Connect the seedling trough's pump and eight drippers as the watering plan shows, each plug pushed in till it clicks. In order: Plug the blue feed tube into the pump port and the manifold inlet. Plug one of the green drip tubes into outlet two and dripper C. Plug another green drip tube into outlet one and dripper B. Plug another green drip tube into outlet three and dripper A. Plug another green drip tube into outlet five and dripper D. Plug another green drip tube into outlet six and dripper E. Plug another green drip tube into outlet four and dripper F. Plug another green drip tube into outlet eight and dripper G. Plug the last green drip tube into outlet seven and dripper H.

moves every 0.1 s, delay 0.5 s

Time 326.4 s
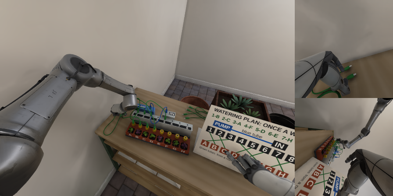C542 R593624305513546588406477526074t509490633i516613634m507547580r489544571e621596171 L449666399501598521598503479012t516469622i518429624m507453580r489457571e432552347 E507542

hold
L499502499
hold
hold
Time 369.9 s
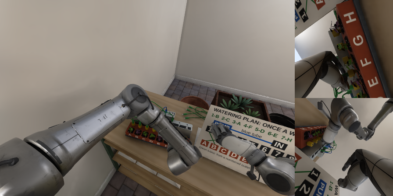C542 R581617338509521597404477514015t515529634i516573636m507547580r489543571e652549254 L520655359437530571426504433000t518461622i519439623m507451568r489453560e483574335 E508542

L500498499t499508500i498491500m500501506r500501505
L505495493t499504500i498494500m500500506r500501506e502503498
L511490485500500499500i500499500m500500507r500501506e504502497
L513487483497503496500i500501500m500501506r500502505e505492500
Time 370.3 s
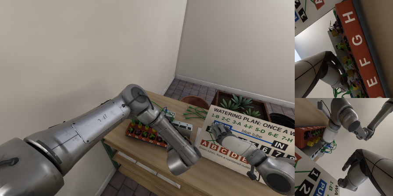C542 R581617338509521597404477514015t515529634i516573636m507547580r489543571e652549253 L519655359437530571426503433003t518463622i519437624m507451568r489453560e483574334 E507542

L511485485494506493500m500501505r500502504e505477504
L506486491491509491500m500500502e502464508
L501488496489510490500m500500501e497459510
L498489500487510489500m500500501r500500501e491458511
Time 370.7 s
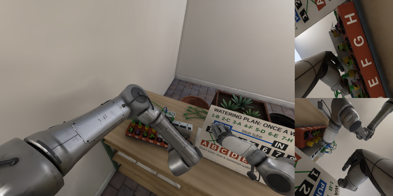C542 R581617337509521597404477514015t515529634i516573636m507547580r489543571e652549253 L521654357437530571426504433013t516470622i518428624m507452574r489454566e483574334 E508542

L498489502486509489500
L498488503486509489500
L498488504485508489500
L499487505484507489500
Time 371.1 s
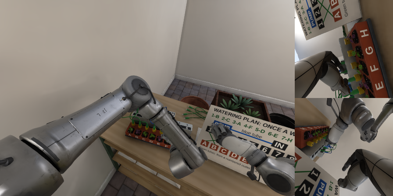C542 R581617338509521597404477514015t515529634i516573636m507547580r489543571e652549253 L525649352448543574420505440012t516469622i518429624m507453579r489456571e484566335 E507542

L500486506484506490500
L501484507483505490500
L502484508482502491500
L503482509482498492500
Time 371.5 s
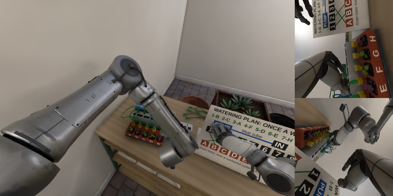C542 R581616337509521597404477514015t515529634i516573636m507547580r489543571e652549253 L526646353466563569414508450012t516469622i518429624m507453580r489456571e477551341 E507542

L505481509483494494500
L507481508484490496500
L508483506486486498500
L507486504490484499500
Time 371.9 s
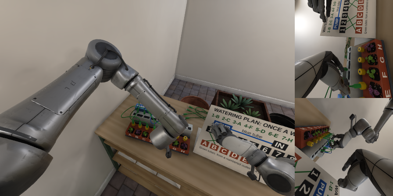C542 R581616337509521597404477514015t515529634i516573636m507547580r489543571e652549253 L527641355480581555411509455012t516469622i518429624m507453580r489456571e461541345 E507542

L506488501493482500500
L505491499495481501500
L504493497497481501500
L503495495499481502500
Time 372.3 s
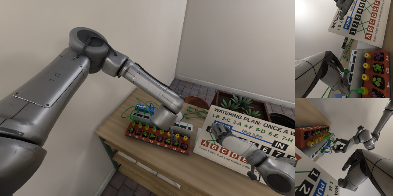C542 R581616337509521597404477514015t515529634i516573636m507547580r489543571e652549253 L530635357482593532417503444012t516469622i518429624m507453580r489456571e453533346 E508542

L502497493500480502500
L500501488501481500500
L497504484502482498500
L493503482500488497500
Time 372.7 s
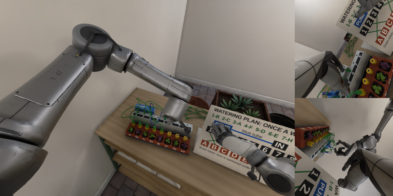C542 R581616337509521597404477514015t515529634i516573636m507547580r489543571e652549253 L533630357475595517434497425012t516469622i518429624m507453580r489456571e457530345 E508542

L491500483499494495500
L492499489
L495499496499500499500
L499500499
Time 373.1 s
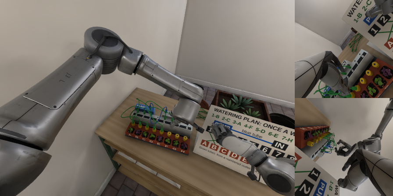C542 R581617337509521597404477514015t515529634i516573636m507547580r489543571e652549253 L533630353471595510457496410012t516469622i518429624m507453580r489456571e465532343 E507542

hold
hold
hold
B500500497
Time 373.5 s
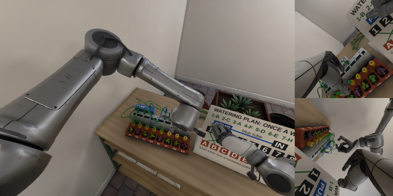C542 R581616337509521597404477514015t515529634i516573636m507547580r489543571e652549253 L531631348476597507465498406012t516469622i518429624m507453580r489456571e465533344 E507542

B500500489
B500500477
B500500464
B499500452
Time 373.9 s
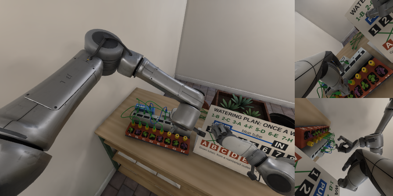C542 R581617337509521597404477514015t515529634i516573636m507547580r489543571e652549253 L531631348475597506465497407012t516469622i518429624m507453580r489456571e464533344 E507542

B499500441
B499500432
B499501425
B499501421
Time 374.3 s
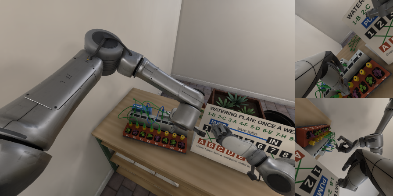C542 R581616337509521597404477514015t515529634i516573636m507547580r489543571e652549255 L531631348475597506464497407012t516469622i518429624m507453580r489456571e463533343 E508542

B499501420
B500500421
B499500423
B499500428
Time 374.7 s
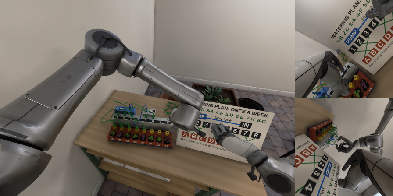C542 R581616337509521597404477514015t515529634i516573636m507547580r489543571e651549257 L531631348475597506464497407012t516469622i518429624m507453580r489456571e461533343 E508542

B499500436
B500500446
B500500457
B500500470
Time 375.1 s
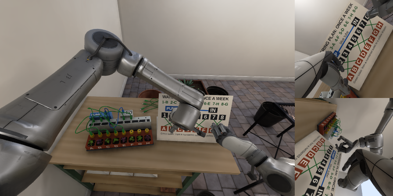C542 R581616337509521597404477514015t515529634i516573636m507547580r489543571e651549257 L531631348475597506465497407012t516469622i518429624m507453580r489456571e461533343 E508542

B500500483
L498499499
hold
hold
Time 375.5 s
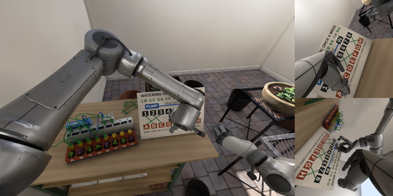C542 R580616337509521597404477514015t515529634i516573636m507547580r489543571e651549256 L531631348475597506465497407012t516469622i518429624m507453580r489456571e462533344 E507542

hold
hold
L494493498495495497500
L488487497489490495500
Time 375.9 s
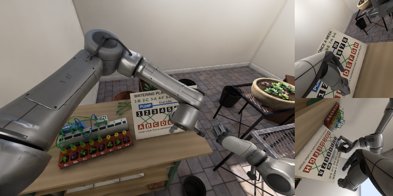C542 R580617338509521597404477514015t515529634i516573636m507547580r489543571e652549253 L531631348475597506465497407012t516469622i518429624m507453580r489456571e464533344 E507542

L483484498485488493500
L481484500485488494500
L481483501485487494500
L482483501485487495500
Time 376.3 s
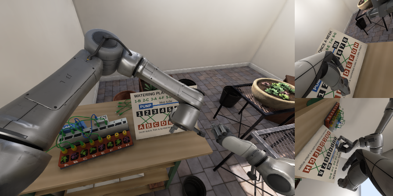C542 R581617337509521597404477514015t515529634i516573636m507547580r489543571e652549253 L531631348475597506465496406012t516469622i518429624m507453580r489456571e464533344 E508542

L483484501485486495500
L484484501485486496500
L484485501486486497500
L485485501487485497500
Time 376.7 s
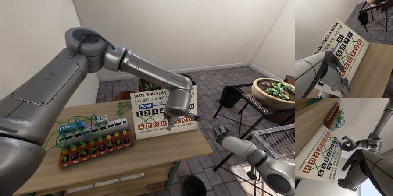C542 R581616337509521597404477514015t515529634i516573636m507547580r489543571e652549253 L525625347485597483480480404012t516469622i518429624m507453580r489456571e452532346 E508542

L487486500487485497500
L488487500487485498500
L488487501487484499500
L489488502488484499500
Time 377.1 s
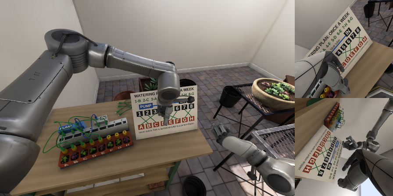C542 R581616337509521597404477514015t515529634i516573636m507547580r489543571e652549253 L519618346497592461497461408012t516469622i518429624m507453580r489456571e438533346 E507542

L490488502488484499500
L491488501488484500500
L491488501489483501500
L492489502489483501500
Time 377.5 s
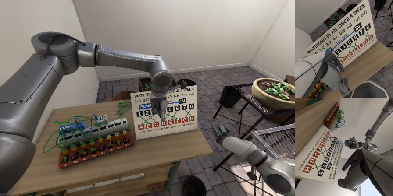C542 R581616337509521597404477514015t515529634i516573636m507547580r489543571e653549253 L515612346510584446515445418012t516469622i518429624m507453580r489456571e429535346 E508542

L493489502489484501500
L493489503489484502500
L493490503490483503500
L494490503490483503500
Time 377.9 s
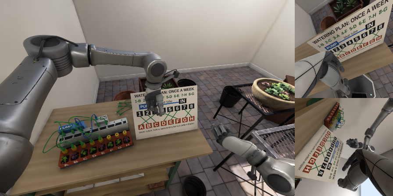C542 R581616337509521597404477514015t515529634i516573636m507547580r489543571e653549253 L512607347524574437532432434012t516469622i518429624m507453580r489456571e424536345 E508542

L494490503490483503500
L494490503490483503500
L495491504490483504500
L495491505491483505500
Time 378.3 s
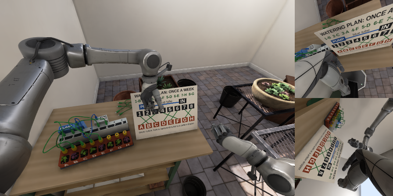C542 R581616337509521597404477514015t515529634i516573636m507547580r489543571e653549253 L510602348539564434548425454012t516469622i518429624m507453580r489456571e420538344 E508542

L496491505491483505500e501497500
L496491505491483505500
L496492505491484505500
L496493505491484505500
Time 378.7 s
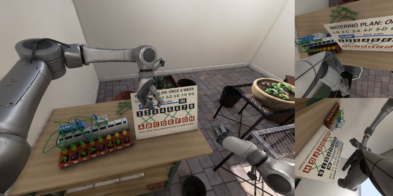C542 R581616337509521597404477514015t515529634i516573636m507547580r489543571e653549253 L508598350552557437560423479012t516469622i518429624m507453580r489456571e418538344 E507542

L496493505491483505500
L496493506491483506500
L496493507491484506500
L497493507491484506500
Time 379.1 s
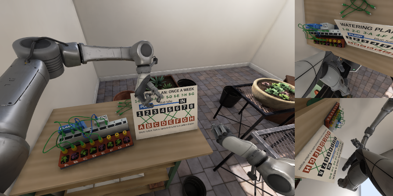C542 R581617337509521597404477514015t515529634i516573636m507547580r489543571e653549253 L508595353563554444568426505012t516469622i518429624m507453580r489456571e417537343 E507542

L497494507491483507500
L496494507492483507500
L496495507492484507500
L496495507491484507500
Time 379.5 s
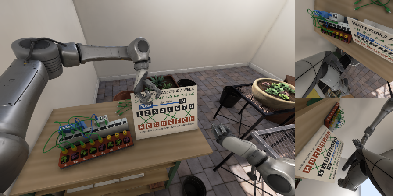C542 R581616337509521597404477514015t515529634i516573636m507547580r489543571e653549253 L507592356571553453569434530012t516469622i518429624m507453580r489456571e416538343 E508542

L496496508491484507500
L496496509492484507500
L497496508492484508500
L497496508492483508500e504497501
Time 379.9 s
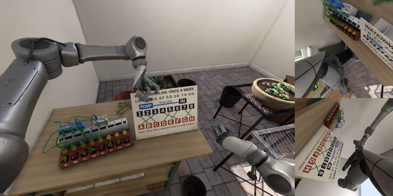C542 R581617337509521597404477514015t515529634i516573636m507547580r489543571e653549253 L506590360575555464565446554012t516469622i518429624m507453580r489456571e416538343 E507542

L497497508491484508500
L496497509491484507500
L496497509492484507500
L496498509492484507500
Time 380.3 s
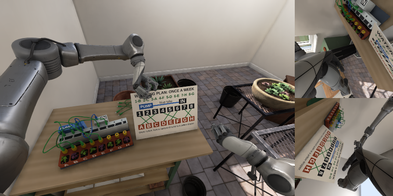C542 R581617337509521597404477514015t515529634i516573636m507547580r489543571e653549253 L505588364576559475555461574012t516469622i518429624m507453580r489456571e415538343 E507542

L496498509491484508500
L496499509491484508500
L497499509492484508500
L497500509492484508500
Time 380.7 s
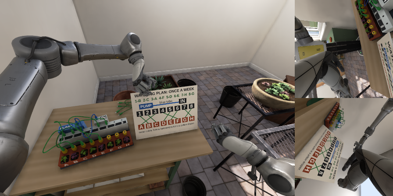C542 R581616337509521597404477514015t515529634i516573636m507547580r489543571e653548252 L504587369574565484539477589012t516469622i518429624m507453580r489456571e416537343 E507542

L496500509491484507500
L495500510491484507500
L496501510491484507500
L497501510491484507500
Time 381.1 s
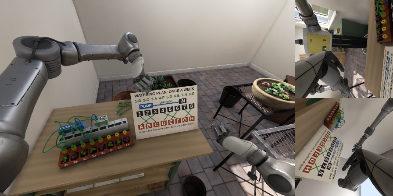C542 R581616337509521597404477514015t515529634i516573636m507547580r489543571e653548252 L503587373569572492519492598012t516469622i518429624m507453580r489456571e416537343 E508542

L496502509491484508500
L496502510492484508500e504499501
L496503510492484507500e503501501
L496503509491484507500e503503501
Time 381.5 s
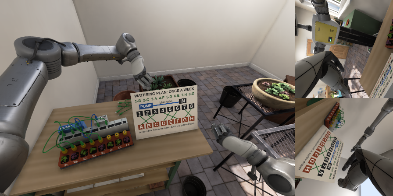C542 R581616337509521597404477514015t515529634i516573636m507547580r489543571e653548252 L501588378561579497497506600012t516469622i518429624m507453580r489456571e416537343 E507542

L495504510491483506500e503504502
L496504511491483506500
L496504510491483506500
L496505510491484507500
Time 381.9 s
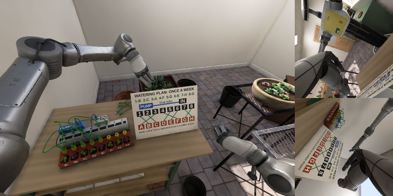C542 R581616337509521597404477514015t515529634i516573636m507547580r489543571e653549252 L500590383552585500473517595012t516469622i518429624m507453580r489456571e417538343 E508542

L495505510491484506500
L496506511491483506500
L495506511491483506500
L496507511491483505500
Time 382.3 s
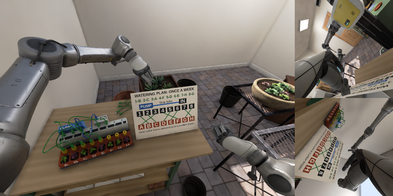C542 R581616337509521597404477514015t515529634i516573636m507547580r489543571e653549252 L499592388544590499449526582012t516469622i518429624m507453580r489456571e417538343 E507542

L496507511492483505500
L495508511491483505500
L495508511491483504500
L495509511491483504500
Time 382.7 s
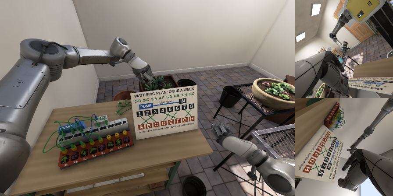C542 R581616337509521597404477514015t515529634i516573636m507547580r489543571e653549252 L497594392536593496429530564012t516469622i518429624m507453580r489456571e417539344 E507542

L495509511492483504500
L495510511492483504500
L495511512491483503500
L495511512491482503500
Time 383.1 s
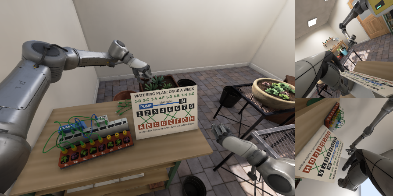C542 R581616337509521597404477514015t515529634i516573636m507547580r489543571e653549252 L495598397530595491414532540012t516469622i518429624m507453580r489456571e417541344 E508542

L495512512492482503500
L495512512492482503500
L495514512492482502500
L495514513492482502500
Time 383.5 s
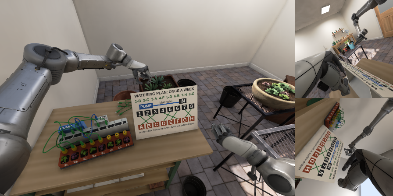C542 R581616337509521597404477514015t515529634i516573636m507547580r489543571e653549252 L494602402528595485406530514012t516469622i518429624m507453580r489456571e416543344 E507542

L495515513492482502500
L495515512493483501500
L496510506496489500500
hold
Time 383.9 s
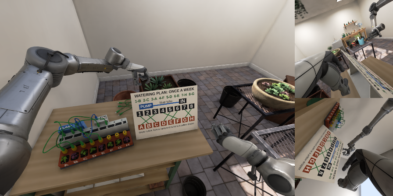C542 R581616337509521597404477514015t515529634i516573636m507547580r489543571e653549252 L492608408528594480404526486012t516469622i518429624m507453580r489456571e415545344 E508542

L499499498501499500500
hold
L499499499
hold
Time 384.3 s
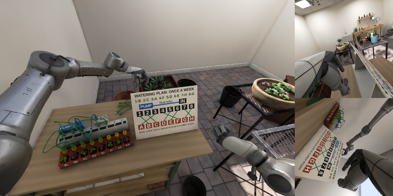C542 R581616337509521597404477514015t515529634i516573636m507547580r489543571e653549252 L491614413532592476411521460012t516469622i518429624m507453580r489456571e415548343 E507542

L499501500500499500500
L497507504497493501500
L495514509494486501500e505507502
L494519512493482500500e503510500
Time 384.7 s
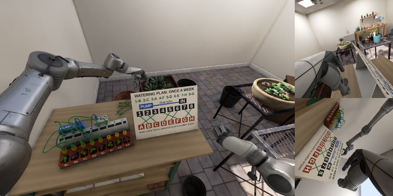C542 R581616337509521597404477514015t515529634i516573636m507547580r489543571e653549252 L491614413532592477411521459012t516469622i518429624m507453580r489456571e414549343 E507542

L494522513493481500500e503513499
L494524513493481500500e505514500
L494525513494481499500
L494528512494480499500
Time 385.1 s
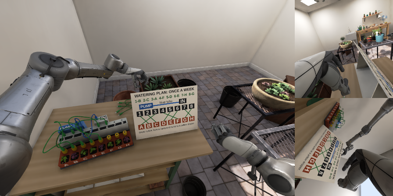C542 R581616337509521597404477514015t515529634i516573636m507547580r489543571e653549252 L490616415533591476414519453012t516469622i518429624m507453580r489456571e414549343 E507542

L494531511494480499500
L494534511495480499500
L494538511495480499500
L495543510496481498500
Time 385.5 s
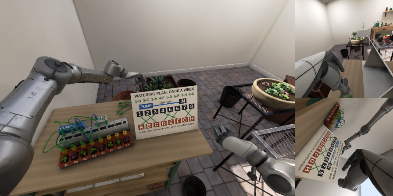C542 R581616337509521597404477514015t515529634i516573636m507547580r489543571e653549252 L488626421539589476429512430012t516469622i518429624m507453580r489456571e415553343 E508542

L496546508496482498500
L497546505497484499500
L498540503498487499500
L499533500499491499500
